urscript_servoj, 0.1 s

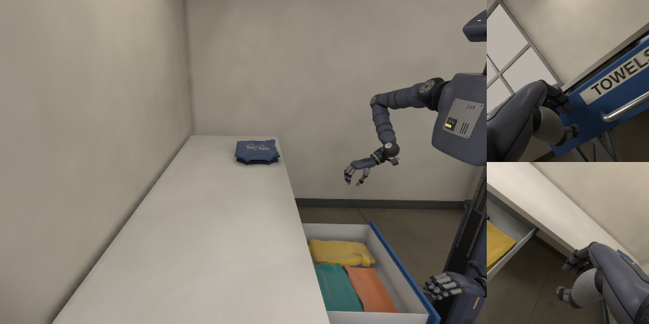R joints 35 75 -106 135 -33 -68 111, 317 -275 905, 24 -2 -97, 97 -5 24, 28, tips 15 25 124, 21 69 125, 4 68 125, -12 69 122, -28 71 109. L joints 5 35 -111 72 -79 -100 145, 222 219 736, 74 -4 -67, -67 4 -74, 28, tips 15 -25 124, 21 -69 125, 4 -68 125, -12 -69 122, -27 -71 110. Torso joints 828. Base. Camera 868 888 1487, -2 -93 -38, -100 2 0
servoj([0.6173, 1.3047, -1.8476, 2.3550, -0.5764, -1.1952, 1.9408]) # right
rq_move(180) # right
set_thumb([0.015, 0.025, 0.124]) # right
set_index([0.021, 0.069, 0.125]) # right
set_middle([0.004, 0.068, 0.125]) # right
set_ring([-0.012, 0.069, 0.122]) # right
set_little([-0.028, 0.071, 0.109]) # right
servoj([0.0919, 0.6094, -1.9400, 1.2492, -1.3872, -1.7429, 2.5387]) # left
rq_move(180) # left
set_thumb([0.015, -0.025, 0.124]) # left
set_index([0.021, -0.069, 0.125]) # left
set_middle([0.004, -0.068, 0.125]) # left
set_ring([-0.012, -0.069, 0.122]) # left
set_little([-0.027, -0.071, 0.110]) # left
set_torso([0.828])
set_base([0.000, 0.000, 0.0000])

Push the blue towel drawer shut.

servoj([0.6150, 1.3070, -1.8479, 2.3532, -0.5821, -1.1962, 1.9431]) # right
rq_move(179) # right
set_ring([-0.013, 0.068, 0.122]) # right
set_little([-0.027, 0.071, 0.109]) # right
servoj([0.0932, 0.5996, -1.9350, 1.2276, -1.3830, -1.7354, 2.5500]) # left
set_base([0.000, 0.000, 0.0004])
